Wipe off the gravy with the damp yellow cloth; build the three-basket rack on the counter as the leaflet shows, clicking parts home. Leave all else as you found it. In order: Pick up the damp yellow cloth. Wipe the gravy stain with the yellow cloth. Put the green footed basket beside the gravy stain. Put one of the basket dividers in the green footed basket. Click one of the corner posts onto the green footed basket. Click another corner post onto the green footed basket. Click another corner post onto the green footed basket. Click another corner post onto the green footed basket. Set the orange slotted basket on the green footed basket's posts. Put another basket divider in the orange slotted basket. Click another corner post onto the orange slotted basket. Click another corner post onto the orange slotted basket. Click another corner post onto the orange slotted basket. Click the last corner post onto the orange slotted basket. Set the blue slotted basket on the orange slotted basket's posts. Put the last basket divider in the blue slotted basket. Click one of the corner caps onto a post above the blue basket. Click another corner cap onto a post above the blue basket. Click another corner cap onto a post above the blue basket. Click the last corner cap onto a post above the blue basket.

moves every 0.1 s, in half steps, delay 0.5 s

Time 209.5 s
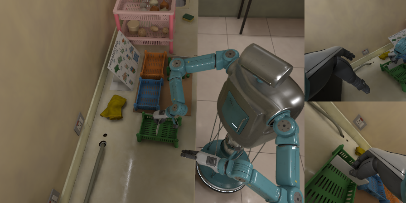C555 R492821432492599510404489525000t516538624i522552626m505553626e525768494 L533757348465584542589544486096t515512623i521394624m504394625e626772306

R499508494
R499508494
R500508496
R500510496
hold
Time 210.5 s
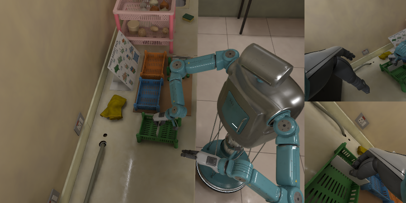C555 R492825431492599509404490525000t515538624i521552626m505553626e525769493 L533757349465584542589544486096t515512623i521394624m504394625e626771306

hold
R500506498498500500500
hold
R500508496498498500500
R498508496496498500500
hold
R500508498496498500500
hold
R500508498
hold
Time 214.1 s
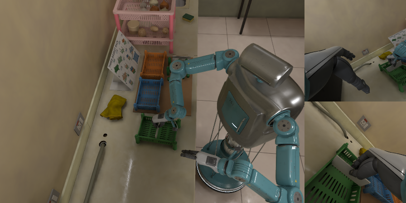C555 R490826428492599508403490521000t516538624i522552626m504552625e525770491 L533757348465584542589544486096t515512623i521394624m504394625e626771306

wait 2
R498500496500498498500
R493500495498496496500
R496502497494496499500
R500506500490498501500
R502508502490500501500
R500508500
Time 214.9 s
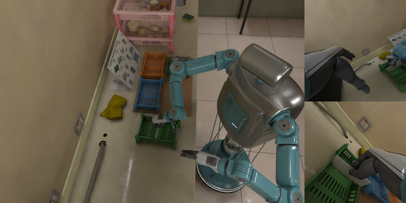C555 R490825428492599512403490521000t516538624i522552626m504552625e525769489 L533757348465584542589544486096t515512623i521394624m504394625e626771306

R500508500496500500500
R500506498
R500506500498500500500
Rm500496499
hold
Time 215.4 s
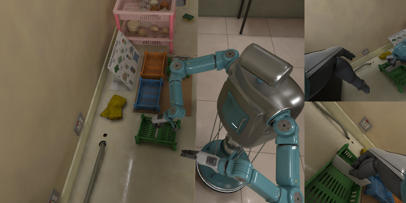C555 R490826427493600506402492519000t516538624i522552626m504552625e525770492 L533757349465584542589544486096t515512623i521394624m504394625e626771306

hold
hold
hold
hold
L489516507498504502500t500496501i500505501m500505500
L478536517499506504500
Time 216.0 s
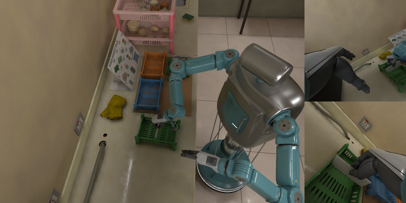C555 R489826427492600504402492520000t516538624i521552626m504552626e525770493 L533757349465584542589544486096t515512623i521394624m504394625e626771306

L465558526497510506500t500496501i500505501m500505500
L458574531495514507500t500494500i500505500m500505500
L450582536495518509500t500494500i500505500m500505500
L449586541495518511500t500495500i500504500m500505500
L449588541495516511500t500495500i500504500m500505500
L448586539495516511500t500494500i500505500m500505500
L448586539495516511500m500505500
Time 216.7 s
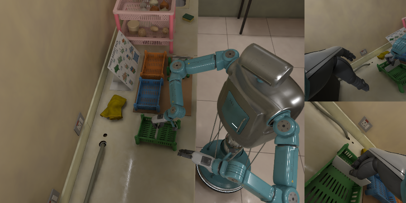C555 R489826427492600504402492520000t516538624i521552626m504552626e525771493 L528766353465584542586547480093t515508624i521400626m504399625e623776307

L448586539493516509500t500495500i500504500m500505500
L451588540493518509500t500495500i500505500m500505500
L451586542493518511500t500495500m500505500
L455578546495518511500t500495500i500505500m500505500
L464570549495516511500t500495500i500505500m500505500
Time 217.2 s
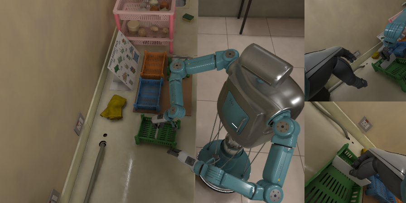C555 R489826427492600504402492520000t516538624i521552626m504552626e525771493 L515788363464582544577553465075t515498624i521409625m504407625e615789316

L472560552495510507500t500495500i500505500m500505500
L478552553t500496500i500505500m500505500
L483544557t500496500i500505500m500505500
L487542562t500496500i500505500m500505500
L492538565t500496500i500505500m500505500
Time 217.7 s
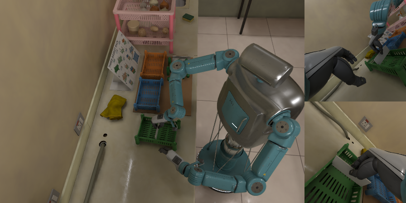C555 R489827427492600504402492520000t516538624i521552626m504552626e525771493 L502810375465581546565557450061t515491624i521415625m504415625e603798330

L494534565t500496500i500505500m500505500
L494528553t500496500i500505500m500505500
L497522541t500496500i500505500m500505500
L499512522t500496500i500505500m500505500
Lt500496500i500505500m500505500
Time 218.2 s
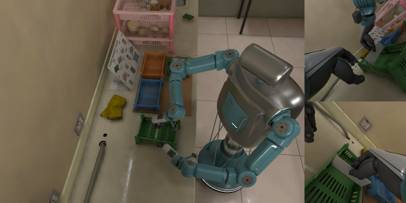C555 R489827427492600504402492520000t516538624i522552626m504552626e525771493 L497824390464581546563557447047t515485624i521423625m504423625e598803341

Lt500496500i500505500m500505500
Lt500496500i500506500m500505500
Lt500496500i500506500m500505500
Rt501512496m500496498 Lt500495500i500506500m500505500
Lt499495500i500506500m500505500
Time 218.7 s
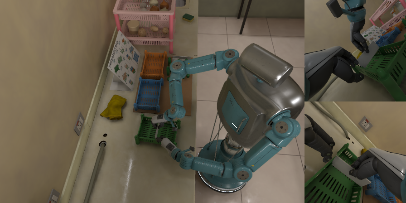C555 R489827427492600504402492520000t516538624i522552626m504552626e525771493 L496829401464581546563557447033t516479624i521431626m504431625e596806348

Lt499495500i500506500m500505500
Lt500495500i500506500m500505500
Lt500495500i500506500m500505500
L497502506t500495500i500505500m500505500
L492508515t500495500m500505500
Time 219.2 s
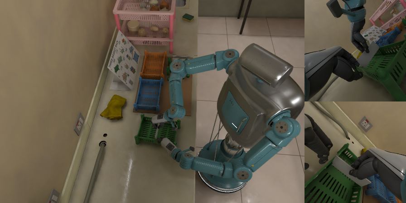C555 R489827427492600504402492520000t516538624i521552626m504552626e525771493 L496829401464581546563557447018t516473624i521440626m504439625e596806348

L488512520t500495500
L488514520t500495500
L492514515t500495500
L495516509t500496499i500503499m500502499
L499512504t502484494i499511495m500506497
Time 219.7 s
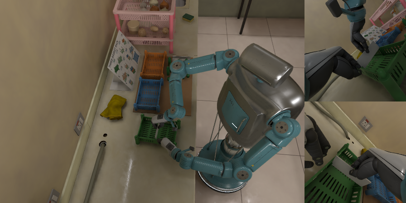C555 R489827427492600504402492520000t516538624i521552626m504552626e525771493 L496829401464581546563557447003t515465624i521448626m504447626e596806349

L500506502t502482493i499513495m500506497
Lt502487495i499509496m500503498
Lt501497499i500503499m500499500
L500500500502500500500t501494498i499504498m500501500
Lt503483493i499511495m500504498
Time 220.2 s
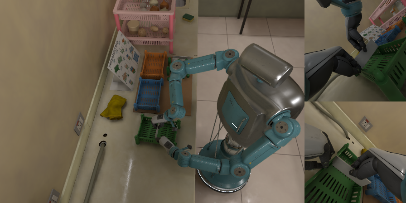C555 R489827427492600504402492520000t516538624i521552626m504552626e525771493 L494833405464581546563557447000t515460625i521449626m504450625e593807353

hold
R500502500 Lt503486495i499507497m500503499
L500506500i498510496m501504499
L500508500t503488496i498507497m501502499
L500510500t502491497i498509496m500503499
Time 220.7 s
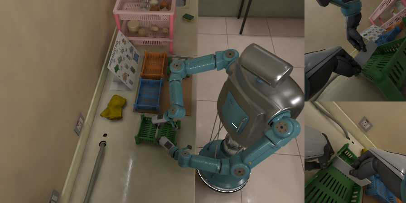C555 R489827427492600504402492520000t516538624i521552626m504552626e525771493 L494833405464581546563558448000t514459624i521452625m504451624e594807354

L500512500t501495499i498506498m500501500
Lm500502499
L500512500i499507497
hold
L500514500
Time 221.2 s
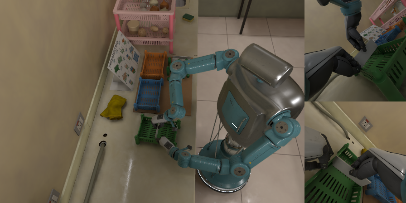C555 R489827427492600504402492520000t516538624i522552626m504552626e526771493 L494834405464581547563558448000t514457624i522451625m504452625e594807354

hold
L500514502
hold
Lt502495498
hold
hold
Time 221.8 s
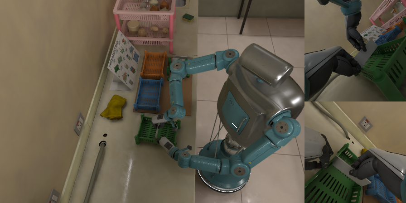C555 R490827427492600504402492520000t516538624i522552626m504552626e526771493 L494834405464581547562558448000t514458624i521450625m504452625e594807354

R498500500498500500500t501520492i498485494m501493496
R498498502494500501500t503530485i498478489m501489494
R498494502492500501500t504532484i498477489
R498494502492500501500m501489494e499492512
R498496500494500501500t504532484m502488494
R498500498496500502500i498477488
R498502496m499490494
R498506496498500500500m496491495
R500508496
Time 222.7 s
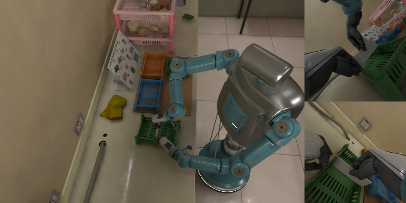C555 R490826427492600500402492520000t515539624i520552626m503552625e526771494 L494834405464580547562558448000t514458624i521450625m504452625e594807354

R500508496m500489494
hold
hold
Rt506532483m503488493
hold
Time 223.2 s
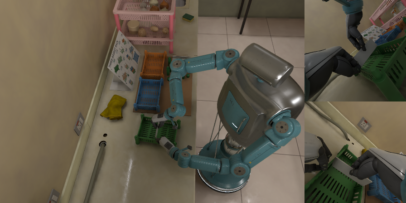C555 R489826427490600498403491520000t515539624i522551626m504552625e526770495 L494834405464580547562558448000t514459624i521450625m504452625e594807355

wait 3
R500502502
R500498504
R501494508
R501492508
R499490508
R499488508
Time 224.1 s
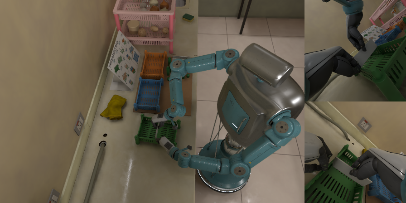C555 R489827427490599498402491520000t515539624i521551626m502551625e526771495 L494834405464580547562558448000t514459624i521450625m504452625e594807354

R499482506496502499500
R498478502492502499500
R496482499490502497500t503532484i497477488m504488493
R496490497492502497500
R498498496494502499500
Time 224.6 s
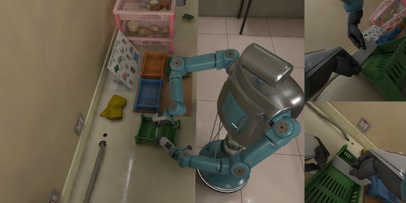C555 R490825428490600497402491520000t516539624i522551626m501551625e526770497 L494834405464580547562558448000t514458624i521450625m504452625e594807354

hold
hold
R498500500
hold
hold
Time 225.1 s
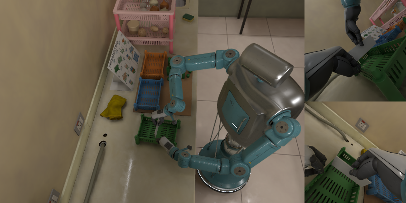C555 R489820428492599491403494522000t515539624i521551626m501551625e526769500 L494834405464580547562558448000t514458624i521450625m504452625e594807355

hold
hold
hold
R496502499
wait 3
R500504498506496499500
R498506496512494501500t503533484m504487493
R498508496
R498510498504498500500
R500514500
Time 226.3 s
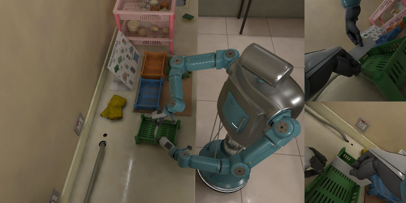C555 R489821428492599490403494523000t515539624i521551626m501551625e526769500 L494834405464580547562558448000t514458624i521450625m504452625e594807355

R498514500
R498512496
R497508494
R497506494
R497506494
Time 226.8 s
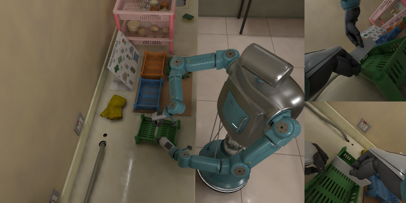C555 R489822428492600496402493519000t515538624i521551626m501551625e526769498 L494834405464580547562558448000t514458624i521450625m504452625e594807355

R498506496500500500500t502533483m504486492
hold
hold
Rm502488493
hold
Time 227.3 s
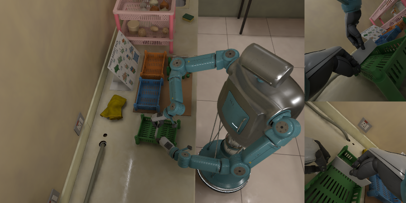C555 R489824427492600496402493519000t515538624i521551626m501551625e526770497 L494834405464580547562558448000t514458624i521450625m504452625e594807355

Rm500491495
Rt503533483m496497499
Rm497495498
R500504496m500490495 L500516500
Ri498476487m501488493
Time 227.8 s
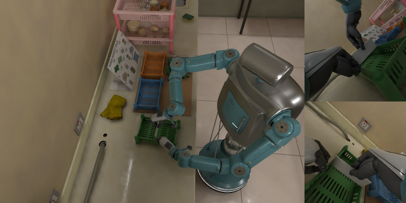C555 R489825427492600496402493519000t514539624i521551626m505551625e526770497 L494834405464581547562558448000t514458624i521450625m504452625e594807355

Rm500489494
R500502496500502500500m498492496
R501502496502504500500
R503502496502506498500t505532483i499477488m500489494
R504502498500506498500
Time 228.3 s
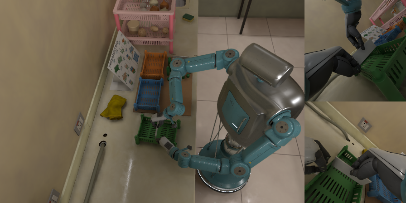C555 R489825427492600496402493520000t514539624i521551626m505552626e526770497 L494834405464580547562558448000t514458624i521450625m504452625e594807355

R504502498498506500500e497496494
hold
hold
R498502498
hold
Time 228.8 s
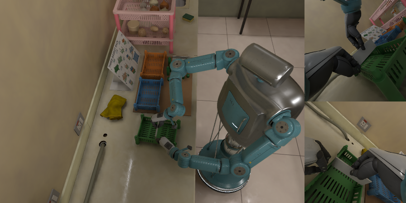C555 R489825427492600497403493522000t513539624i520551626m504552626e526771495 L494834405464580547562559448000t514458624i521450625m504452625e594807355

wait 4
R496504500498498500500
R496506500
R498508500496498500500t506532483i499478488m501489494
R500510500
R500512500496500500500
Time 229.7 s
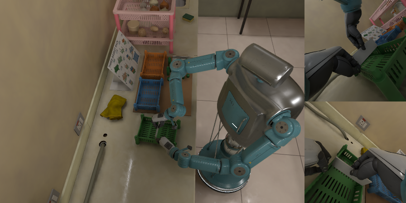C555 R490825427491600497403492525000t514539624i520551626m504552625e525770494 L494834405464580547562559448000t514458624i521450625m504452625e594807354

R500514500496500499500i498477488m500490495
R500516498496498499500
L500516502498500498500
hold
hold
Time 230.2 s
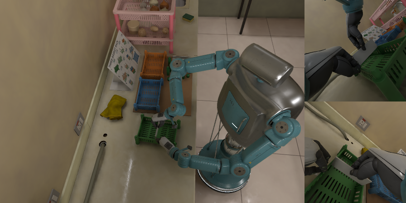C555 R490826427490599494403492524000t514539624i521551625m505552625e526771496 L494834405464580547562559448000t514458624i521450625m504452625e594807354

hold
Rt507532484i498476488
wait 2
R498510498500500498500t508538479i498473485m499488494 L501504492
R498514500500500496500t508539477i498472484m499487493 L504492479
R498520500 L504480467
R500526502501500496500m501485492 L505470459i499506498m500501500
R500534504m503484491 L509460440t501508502i501492502m499487503
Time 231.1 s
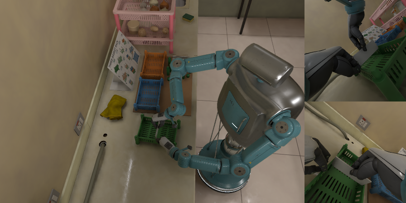C555 R490827427490599492403493524000t515539624i521551626m506552626e526772498 L494834405463580547562558448000t514458624i521450625m504452625e594808354

R500540504 L513452422t500534503i503464504m499461505
R500538504i498472483m501487492 L515446411t500549500i502453501m500450501
R502532504 L521440411t501543496i499456496m501463498
R500528504i498472484m503485491 L528430418502494498500m501479496
R500528504 L536420429503488494500t501510497i498487496m501489497
